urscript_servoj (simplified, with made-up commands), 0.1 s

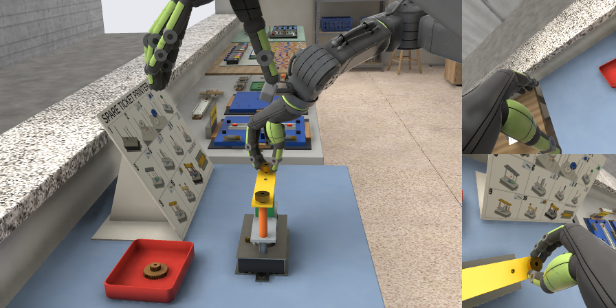R joints 108 61 -113 113 58 -84 98, 494 -346 155, 0 0 -100, 72 -69 0, 17, tips 15 30 124, 24 63 125, 7 63 125, -10 43 56, -22 41 51. L joints 111 20 -72 79 -107 98 -125, 551 67 410, 0 0 -100, -100 0 0, 96, tips 15 12 123, 21 -106 124, 4 -106 125, -13 -107 122, -28 -104 102. Torso joints 416. Base. Camera 503 619 513, 6 -94 -33, -100 -5 -3
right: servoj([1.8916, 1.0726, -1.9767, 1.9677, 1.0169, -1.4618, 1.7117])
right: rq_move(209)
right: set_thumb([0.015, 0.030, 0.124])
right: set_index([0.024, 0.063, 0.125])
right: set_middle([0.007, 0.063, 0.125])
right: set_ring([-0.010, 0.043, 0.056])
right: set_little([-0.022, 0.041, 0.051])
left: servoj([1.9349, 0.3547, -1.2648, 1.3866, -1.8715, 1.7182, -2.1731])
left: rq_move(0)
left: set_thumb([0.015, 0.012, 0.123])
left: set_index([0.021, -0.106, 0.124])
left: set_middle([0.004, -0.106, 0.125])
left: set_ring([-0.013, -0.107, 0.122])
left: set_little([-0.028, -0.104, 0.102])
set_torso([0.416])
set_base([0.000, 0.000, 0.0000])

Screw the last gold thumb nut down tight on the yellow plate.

right: servoj([1.8487, 0.9032, -1.9468, 1.8121, 1.1645, -1.7375, 2.1361])
right: rq_move(248)
right: set_thumb([0.017, 0.051, 0.118])
right: set_index([0.023, 0.056, 0.123])
right: set_middle([0.006, 0.050, 0.120])
right: set_ring([-0.010, 0.042, 0.057])
right: set_little([-0.021, 0.041, 0.052])
left: servoj([1.9364, 0.3527, -1.2645, 1.3855, -1.8709, 1.7193, -2.1726])
set_base([0.000, 0.000, 0.0003])
